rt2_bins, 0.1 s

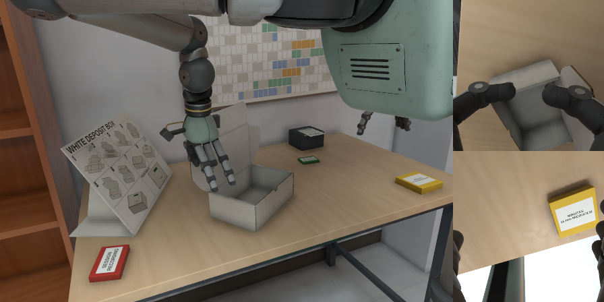R 338 -415 194, 0 -6 -100, -46 -89 5, 126, tips 0 -74 145, 23 73 146, 0 73 147, -23 72 146. L 425 222 203, 13 -2 -99, 99 -1 13, 22, tips 0 21 129, 23 -102 129, 0 -19 130, -23 -102 129. Base. Camera -211 557 511, 79 -51 -35, -56 -83 -6

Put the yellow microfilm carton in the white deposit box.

0 127 127 128 128 128 128 0 128 128 128 128 128 128 128 128 128 128 128 128 127 127 129 129 128 128 210 128 128 128 128 128 128 128 128 128 128 128 128 128 127 128
